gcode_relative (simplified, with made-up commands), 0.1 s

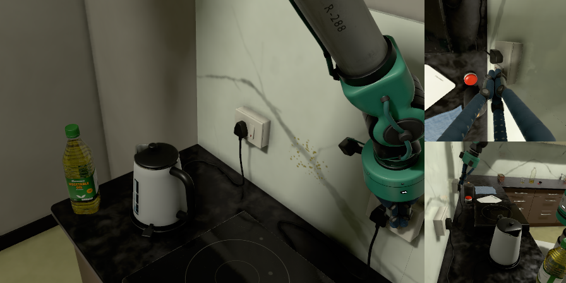R 876 48 200, 39 14 -91, 37 88 29, 2. Camera 359 -400 748, 28 79 -54, 95 -33 0

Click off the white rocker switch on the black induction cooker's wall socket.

G91 G1 X-15.2 Y-2.3 Z2.3 A0.0 B0.0 C0.0 S0.4
